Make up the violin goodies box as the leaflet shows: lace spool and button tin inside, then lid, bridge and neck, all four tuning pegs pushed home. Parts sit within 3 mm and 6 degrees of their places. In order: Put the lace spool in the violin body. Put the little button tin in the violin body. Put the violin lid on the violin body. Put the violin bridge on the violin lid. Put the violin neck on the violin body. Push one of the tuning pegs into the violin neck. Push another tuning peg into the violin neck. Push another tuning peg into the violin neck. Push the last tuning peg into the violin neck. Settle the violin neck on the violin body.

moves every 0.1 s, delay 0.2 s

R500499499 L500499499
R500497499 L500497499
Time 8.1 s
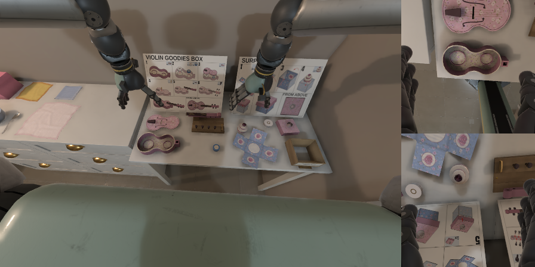C559 R555602347501600500400501505126t500425645i523574647m500574647r477574647e605507297 L444598345500600501600500494126t500576645i523426647m500426647r477426647e392506295

R500493499e499495501 L500493499e502494502
R500487499e499488502 L501487498e502487502
R500481498e499482502 L501481498e502482502
R501477498e499479501 L500476498e502480501
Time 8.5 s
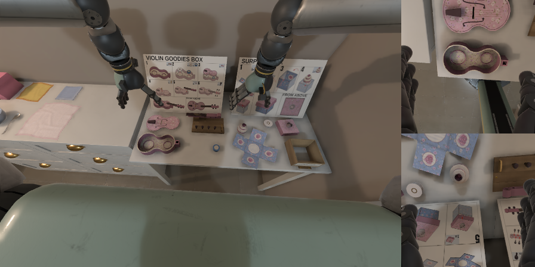C559 R555602347501600500400501505126t500425645i523574647m500574647r477574647e605508297 L444597345500600500600500494126t500576645i523426647m500426647r477426647e392507295

R501474499e499478500 L500474499e502478501
R500474499e498478501 L500474499e502478501
R500477499e498480501 L500477499e502479502
R501481499e498481502 L500480499e502481502
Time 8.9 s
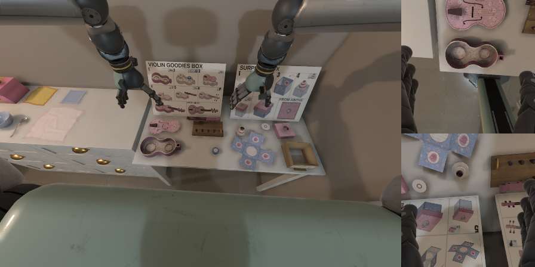C559 R555600347501600500400501505126t500425645i523574647m500574647r477574647e605508297 L444596345500600501600500494126t500576645i523426647m500426647r477426647e392507295

R501480499e499481502 L501480499e502481502
R500479499e499481502 L501479499e502480502
R500479499e498480502 L500479499e502479502
R501479498e498480502 L500479498e502480502
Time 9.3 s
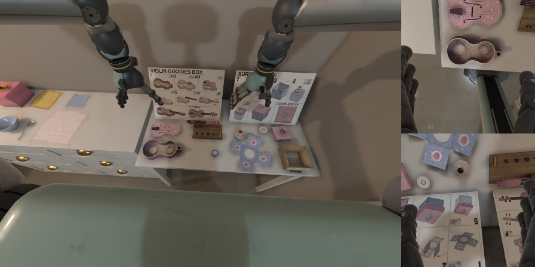C559 R555600347501600500400501505126t500425645i523574647m500574647r477574647e605508297 L444596345500600501600500494126t500576645i523426647m500426647r477426647e392507295

R500480498e499481502 L500480498e502481502
R500480499e498481502 L500480499e502481502
R500479499e498481502 L501479499e502480502
R500479499e499481501 L501478499e502480502
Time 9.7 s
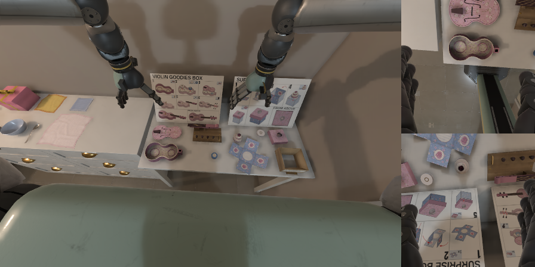C559 R555600347501600500400501505126t500425645i523574647m500574647r477574647e605508297 L444596345500600501600500494126t500576645i523426647m500426647r477426647e392507295

R501480499e499481502 L500480499e502481502
R501483499e499482503 L500483499e502482503
R500488498e498486503 L500488498e502485504
R500495498
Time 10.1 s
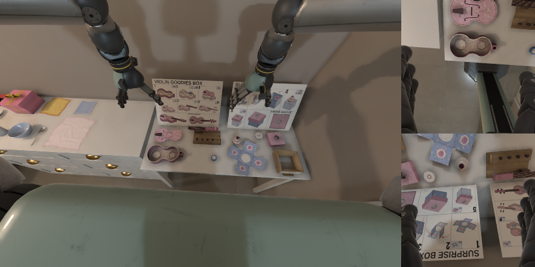C559 R555600347501600500400501505126t500425645i523574647m500574647r477574647e605508297 L444596345500600501600500494126t500576645i523426647m500426647r477426647e392507295

hold
hold
L501498499
hold
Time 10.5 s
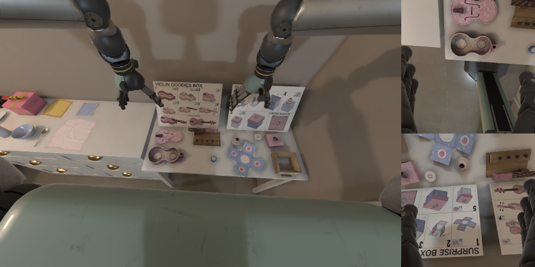C559 R555602347501600500400501505126t500425645i523574647m500574647r477574647e605507297 L444598345500600500600500494126t500576645i523426647m500426647r477426647e392506295

hold
B500506505
B501518515
B501532526
B502543535
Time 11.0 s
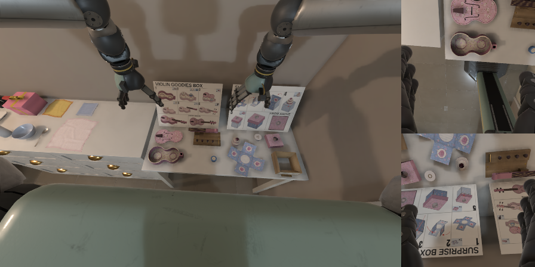C559 R554602347500600500400500505126t500425645i523574647m500574647r477574647e604507297 L444598345500600501600500494126t500576645i523426647m500426647r477426647e391506295

B502552542
B501558547
B501557546
B501556545
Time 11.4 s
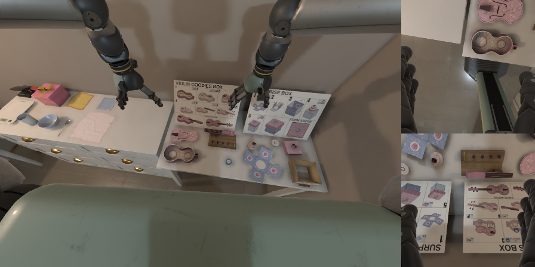C559 R553602347500600500400500505126t500425645i523574647m500574647r477574647e603507297 L443598345500600500600500494126t500576645i523426647m500426647r477426647e389506295

B501548539
B500538533
B501527523
B501514512
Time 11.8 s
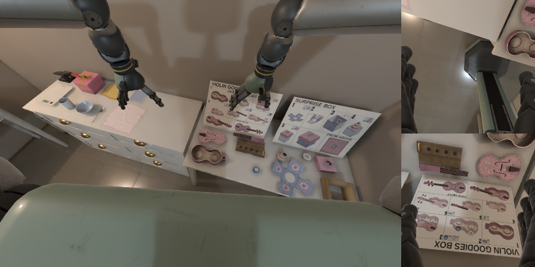C559 R555602347501600500400501505126t500425645i523574647m500574647r477574647e603507298 L444598344501600500600499494126t500576645i523426647m500426647r477426647e389506293

hold
hold
hold
hold
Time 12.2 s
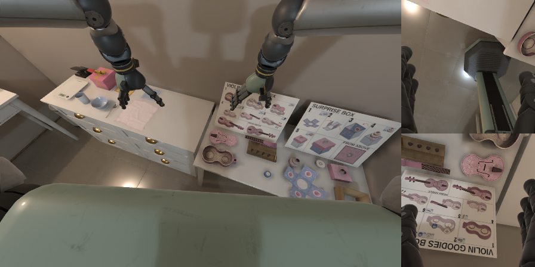C559 R556602347501600500400501505126t500425645i523574647m500574647r477574647e608507296 L445598345501600500600499494126t500576645i523426647m500426647r477426647e394506295

hold
hold
hold
hold
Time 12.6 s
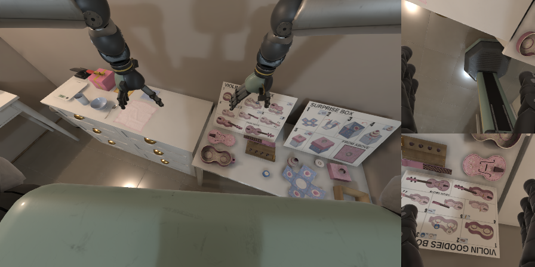C559 R555602347501600500400501505126t500425645i523574647m500574647r477574647e604507297 L444598345500600501600500494126t500576645i523426647m500426647r477426647e391506295

hold
hold
Ri500506498r500506498
Ri500516492r500516492
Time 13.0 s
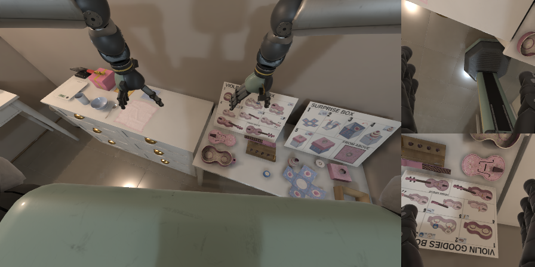C559 R555602347501600500400501505126t500425645i523574647m500574647r477574647e605507297 L444598345500600500600500494126t500576645i523426647m500426647r477426647e392506295

Ri500516492r500516492
Ri500522486r500522486
hold
hold
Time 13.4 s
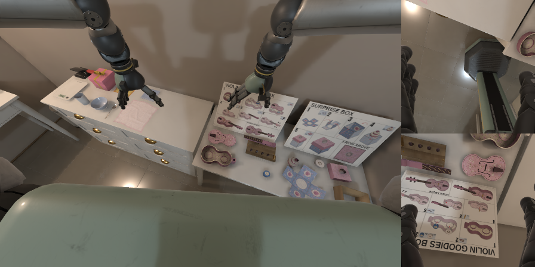C559 R555602347501600500400501505126t500425645i523586641m500574647r477586641e605507297 L444598345500600501600500494126t500576645i523426647m500426647r477426647e392506295

Ri500504496r500504496
Ri500504496r500504496
R503501498500499500500t500502500i500503497m500498500r500503497
R515508494500497500500t500506500m500495500
R529516490500493500500t500509500m500492500
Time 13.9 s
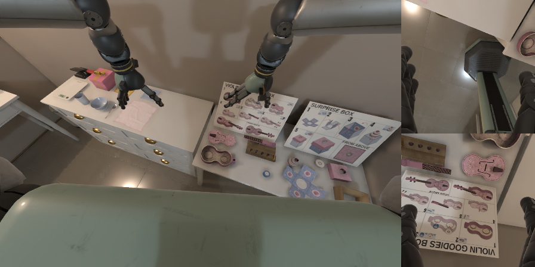C559 R555602347501600500400501505126t500424645i523599632m500574647r477599632e605507297 L444598345500600501600500494126t500576645i523426647m500426647r477426647e392506295

R542524487499489500500t500510500m500490500
R551529485499486500500t500510500m500490500
R555532484499484501500t500508500m500490500
R555532483499483501500t500507499m500489499e534525478
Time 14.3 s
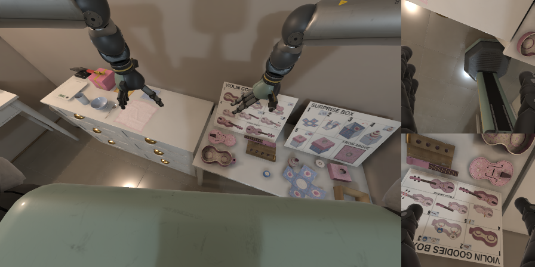C559 R566608344501600499400501495114t500433645i523599632m500565647r477599632e613511293 L444598345500600500600500494126t500576645i523426647m500426647r477426647e392506295

R555532483499481500500t500506499m500489499e532531478
R554531484499480500500t500506500m500489500e527528478
R554531484499479500500t500507500m500490500e523526478
R555532483499478500500t500508500m500494500e520526479
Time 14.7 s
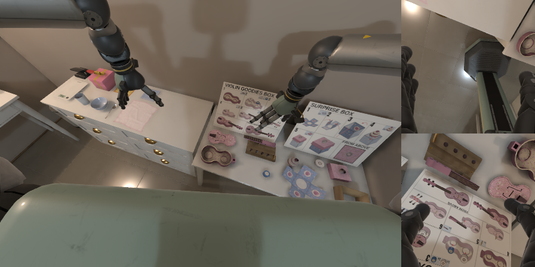C559 R586621338500600498404499473094t500441645i523599632m500553647r477599632e628522283 L444598345500600501600500494126t500576645i523426647m500426647r477426647e391506295

R555532483499478501500t500509500m500495500e519528477
R555531483499477501500t500509500m500496500e514526481
R554531484499477501500t500509500e512525482
R554531484499477501500t500501500i500503497m500493500r500503497e509523486
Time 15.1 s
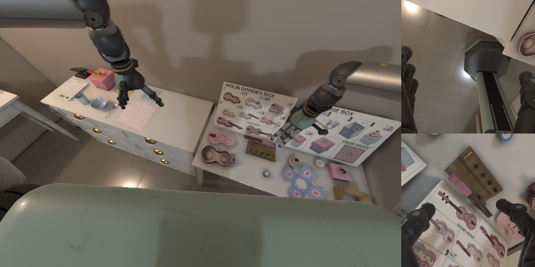C559 R610635332500600495417497444077t500448645i523599632m500543646r477599632e638534272 L444598345500600501600500494126t500576645i523426647m500426647r477426647e391506295

R554532483499478501500t500511499i500501499m500476496r500501499e505522490
R553531484499479501500t500499499i500504497m500501500r500504497e503519495 Le502501502
R553531484499479501500t500502500m500507501e500520500
R554530484500479501500t500502500m500510501e499518504
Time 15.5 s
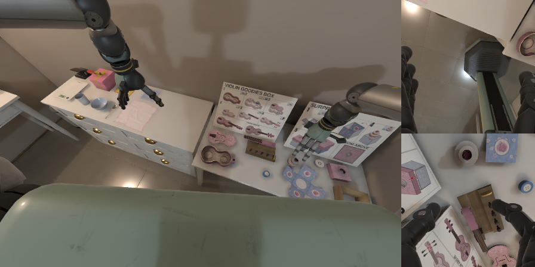C559 R637652324499600493444493417058t500456645i523598633m500532646r477599633e642544265 L444598345500600501600500494126t500576645i523426647m500426647r477426647e391506295

R553530484500481501500t500501500m500505500e495518509
R551529485499483501500t500501500m500502500e491524514
R545526486499486501500e488525519
R539522487500489500500e487526518
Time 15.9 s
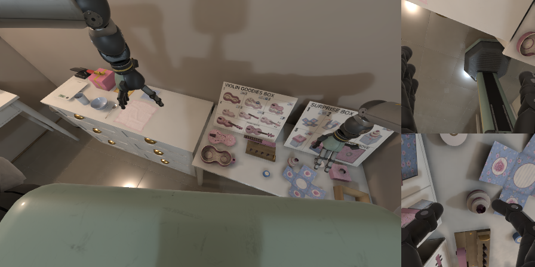C559 R661666318499600490472490405060t500459645i523602629m500537646r477602629e641552266 L444598345500600501600500494126t500576645i523426647m500426647r477426647e391506295

R533517490501491500500e485528517
R524514491500494500500
R512507495
hold
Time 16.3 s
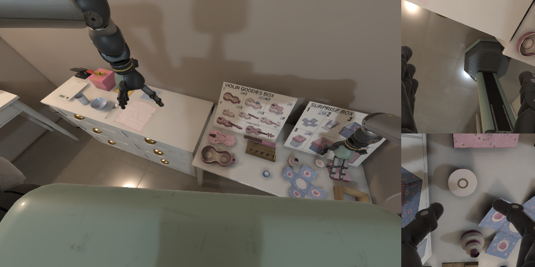C559 R677676313498599489488489401062t500459645i523603629m500539647r477603629e636563273 L444598345500600501600500494126t500576645i523426647m500426647r477426647e391506295

R499498499
hold
hold
hold
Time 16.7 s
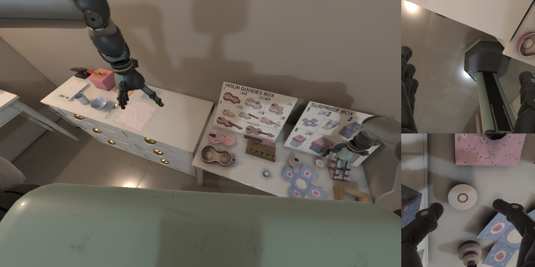C559 R683679312499599489492489401062t500459645i523603629m500539647r477603629e634567276 L444598345500600501600500494126t500576645i523426647m500426647r477426647e391506295

hold
R498498499
R497497498
hold
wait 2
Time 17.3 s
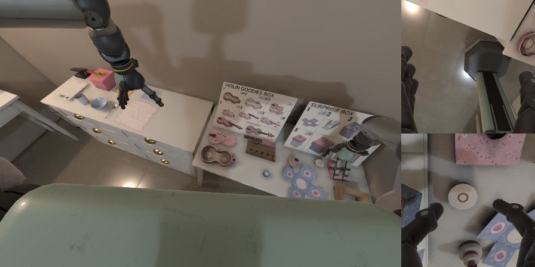C559 R682678312499599489492489401062t500459645i523603629m500539647r477603629e634567275 L444598345500600500600500494126t500576645i523426647m500426647r477426647e391506295

R495508502
R492518503501499500500
R494520502
R497516500
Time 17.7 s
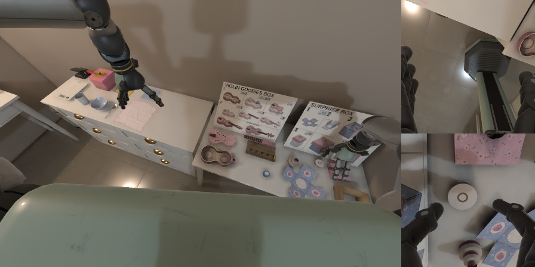C559 R682680312499599489491489401062t500459645i523603629m500539647r477603629e633568276 L444598345500600501600500494126t500576645i523426647m500426647r477426647e391506295

R498513499
R499510498
hold
R499500499
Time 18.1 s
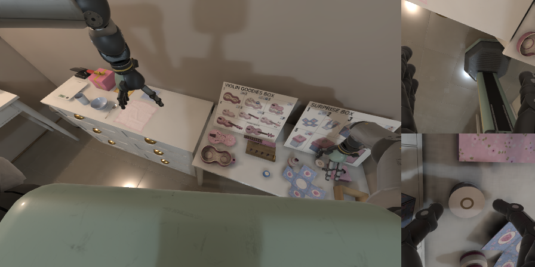C559 R680688313499599490492490401062t500459645i523603629m500539647r477603629e628576278 L444598345500600500600500494126t500576645i523426647m500426647r477426647e391506295

hold
hold
hold
hold
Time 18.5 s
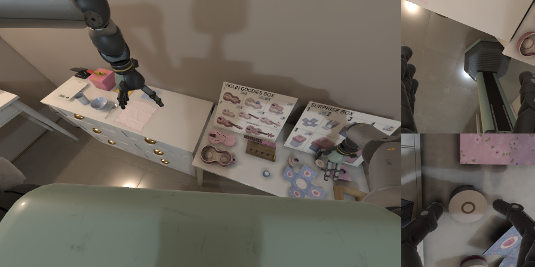C559 R680690313499599490492490401062t500459645i523603629m500539647r477603629e627578279 L444598345500600501600500494126t500576645i523426647m500426647r477426647e391506295

hold
R498497497
hold
R499498498
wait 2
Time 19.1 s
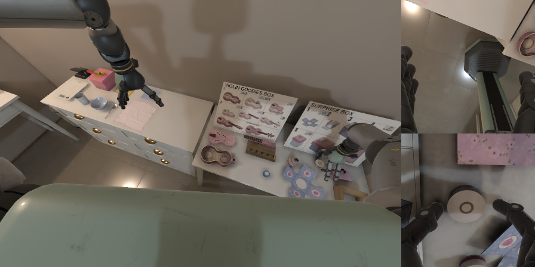C559 R680689313499599490492490401062t500459645i523603629m500539647r477603629e628577279 L444598345500600501600500494126t500576645i523426647m500426647r477426647e391506295

Rt500503500m500497500
R498498499t500507500m500493500
Rt500510500m500490500
Rt500505500m500495500
Rt500505500m500495500
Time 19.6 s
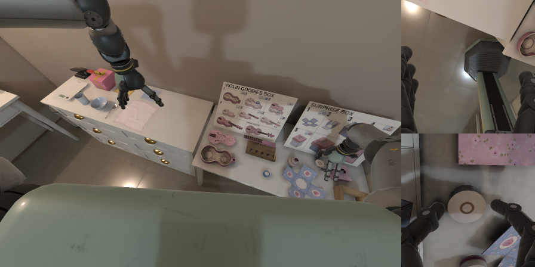C559 R681690313499599490492490401054t500463645i523603629m500535647r477603629e627578279 L444598345500600501600500494126t500576645i523426647m500426647r477426647e391506295

Rm500496499
Rt500506499i500497503m500491498r500497503
Rt500509498i500494505m500487497r500494505
Ri500494505m500487497r500494505
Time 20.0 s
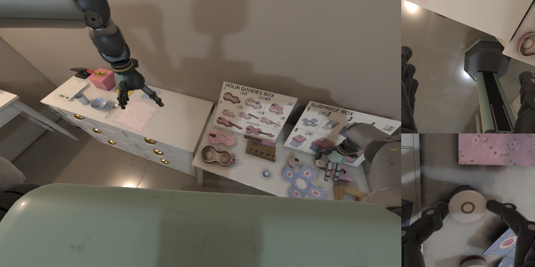C559 R681689313499599490492490401045t500467645i523603629m500530647r477603629e627578279 L444598345500600501600500494126t500576645i523426647m500426647r477426647e391506295

Rt500510498i500494505m500487497r500494505
Ri500494505r500494505
Ri500494505r500494505
Rt500509498i500494504r500494504
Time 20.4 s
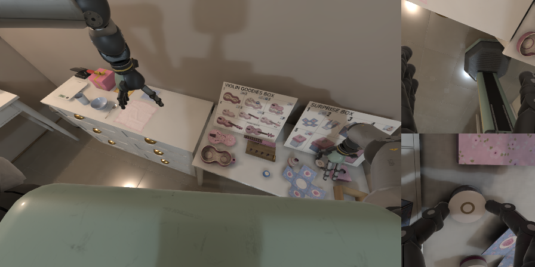C559 R681689313499599490492490401043t500468645i523596635m500529646r477596635e627578279 L444598345500600501600500494126t500576645i523426647m500426647r477426647e391506295

R498492498
R497481499i500497502r500497502
R489471499500501500500i500496503r500496503
R476464500500502500500e527463475
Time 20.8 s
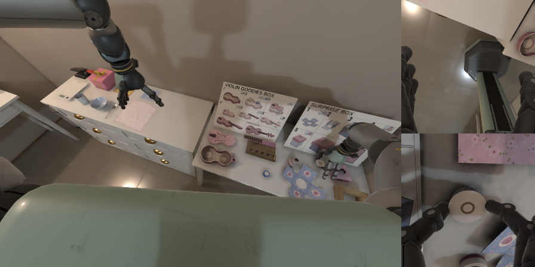C559 R680687313499599490492490401042t500468645i523589640m500529646r477589640e628576278 L444598345500600500600500494126t500576645i523426647m500426647r477426647e391506295

R461465502i500499501r500499501
R446473504500501500500i500502499r500502499
R437484505500502500500
R434492506499503501500
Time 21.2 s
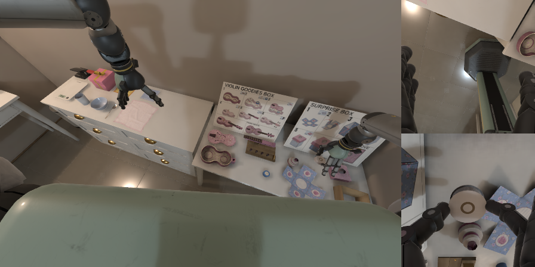C559 R668674314499600490490490401042t500469645i523587642m500529646r477587642e640561267 L444598345500600500600500494126t500576645i523426647m500426647r477426647e391506295

R432496506499502501500
R433498505500502501500
R434498504500503501500
R434497504500503501500
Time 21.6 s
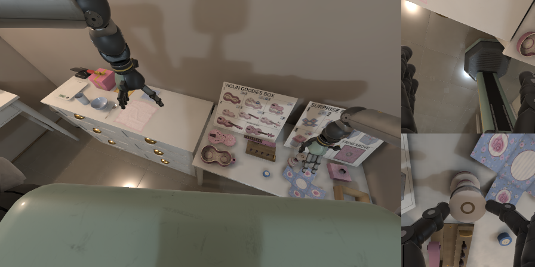C559 R640671316499599490487490401042t500469645i523589640m500529646r477589640e643557262 L444598345500600500600500494126t500576645i523426647m500426647r477426647e391506295

R435497505500503500500e489505523
R434497505500503500500e486506527
R435497505500503501500e483504531
R436497504e480504533
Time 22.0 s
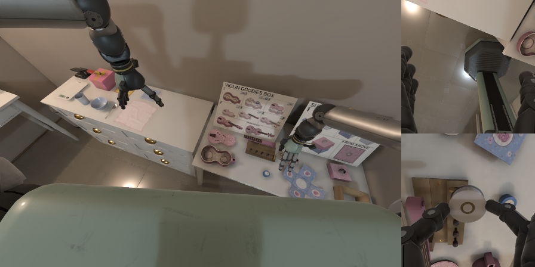C559 R612670319499600490483490402042t500469645i523589640m500529646r477589640e640559268 L444598345500600501600500494126t500576645i523426647m500426647r477426647e391506296

R434497505500502501500
R435498504499503500500
R435499504499503500500
R436500505500503501500
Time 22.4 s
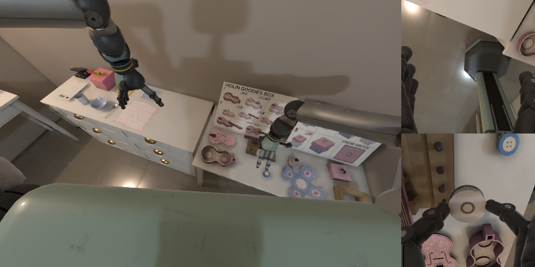C559 R583669321498599490479490403042t500469645i523589640m500529646r477589640e632561281 L444598345500600500600500494126t500576645i523426647m500426647r477426647e391506295

R435501505500503501500
R436503504500502500500e454512534
R438506504500502500500e452510531
R437508505501502500500
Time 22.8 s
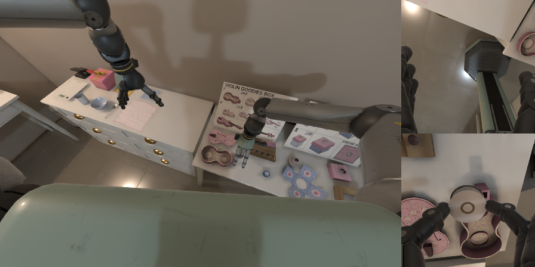C559 R558669323497599489475489404042t500469645i523589640m500529646r477589640e617567296 L444598345500600501600500494126t500576645i523426647m500426647r477426647e391506295

R441509504500502500500
R449508503
R457507502501501501500
R464505502501501501500
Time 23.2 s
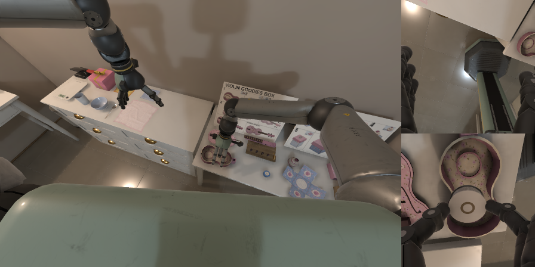C559 R529673326498599489472489405042t500469645i523589640m500529646r477589640e595572307 L444598345500600501600500494126t500576645i523426647m500426647r477426647e392506295

R477503501
R491501500
R499500499
hold
